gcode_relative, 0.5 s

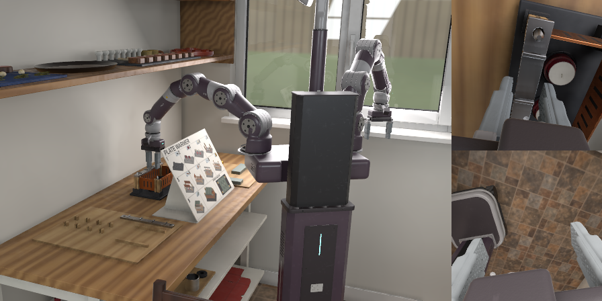R 304 -451 236, 0 0 -100, 0 -100 0, 94. L 399 571 97, 1 0 -100, -52 -85 -1, 32. Base. Camera -1657 614 717, 95 -17 -26, -17 -98 2

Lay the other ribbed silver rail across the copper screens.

T2 G91 G1 X-14.4 Y16.2 Z30.4 A0.0 B0.0 C4.0 S34.6
